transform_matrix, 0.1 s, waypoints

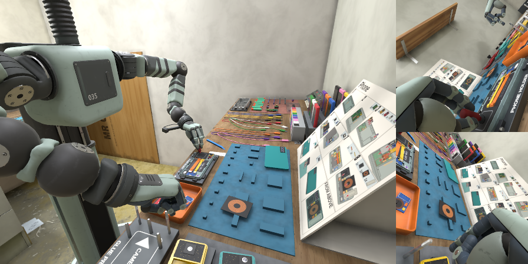R 461 -245 94, 14 14 -98, 69 69 20, 0, tips 18 37 68, 14 40 105, 5 36 63, -9 34 56. L 399 131 46, 45 -41 -79, -59 53 -61, 4, tips 13 -31 105, 20 -48 105, 5 -47 105, -9 -36 47. Base. Camera 614 -508 381, -29 88 -38, 95 29 -6
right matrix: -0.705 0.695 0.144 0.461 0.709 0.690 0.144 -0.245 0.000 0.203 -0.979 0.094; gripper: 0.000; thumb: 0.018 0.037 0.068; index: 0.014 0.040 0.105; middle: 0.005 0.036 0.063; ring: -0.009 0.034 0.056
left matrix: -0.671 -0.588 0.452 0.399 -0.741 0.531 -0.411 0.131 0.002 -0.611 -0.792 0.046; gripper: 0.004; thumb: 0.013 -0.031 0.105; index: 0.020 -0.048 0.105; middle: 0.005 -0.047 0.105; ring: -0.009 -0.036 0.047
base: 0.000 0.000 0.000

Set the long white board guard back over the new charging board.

right matrix: -0.702 0.695 0.152 0.462 0.712 0.687 0.147 -0.245 -0.002 0.211 -0.977 0.094; index: 0.014 0.039 0.104; ring: -0.009 0.033 0.057
left matrix: -0.671 -0.606 0.428 0.400 -0.741 0.546 -0.390 0.129 0.003 -0.579 -0.815 0.056; gripper: 0.000; thumb: 0.013 -0.040 0.102; index: 0.018 -0.042 0.102; middle: 0.005 -0.045 0.104
